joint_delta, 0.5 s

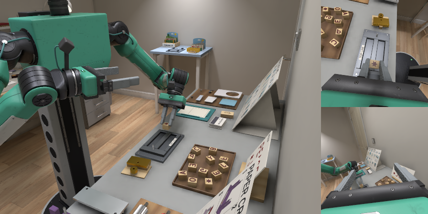R joints 34 42 -18 120 -76 51 -31, 544 -126 376, 28 96 -7, 96 -28 0, 110. L joints 10 42 -20 126 -110 79 -35, 447 171 78, 14 -62 -77, -97 -22 0, 27. Torso joints 671. Base. Camera 1024 -542 562, -59 69 -41, 77 64 -3

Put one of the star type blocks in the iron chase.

R500500500500500500500500 L468510501527490486503473 B500500500
